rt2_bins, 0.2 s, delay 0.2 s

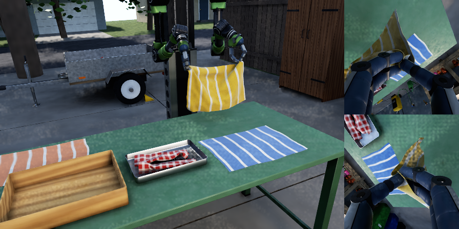R 494 -232 353, 37 0 -93, -86 38 -34, 0, tips 0 -5 142, 12 6 145, -12 7 145. L 495 113 353, 38 1 -93, 71 64 29, 0, tips 0 6 142, 12 -7 145, -12 -7 145. Base. Camera 1778 -846 673, -86 34 -39, 39 92 -5

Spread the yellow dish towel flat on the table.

0 128 128 128 128 128 128 254 128 128 128 128 128 128 128 128 128 128 128 128 128 128 128 255 128 128 128 128 128 128 128 128 128 128 128 128
